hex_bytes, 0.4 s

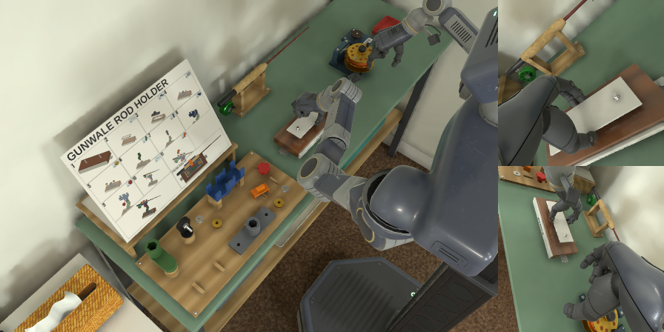R 414 1078 1091, 0 100 0, -100 0 -9, 42, tips 15 8 125, 15 86 126, 6 43 75, -10 40 66, -21 39 60. L 192 1205 983, 1 100 0, 77 -1 -64, 48, tips 16 -16 124, 24 -79 125, 7 -79 125, -10 -43 56, -22 -42 50. Base. Camera 1252, 0 83 55, 100 0 0

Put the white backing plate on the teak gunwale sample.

8008008008008008008FC8008008008008008008008008008008008008008008008007FE879800800800A5D800800800800800800800800800800800800800800800800800800
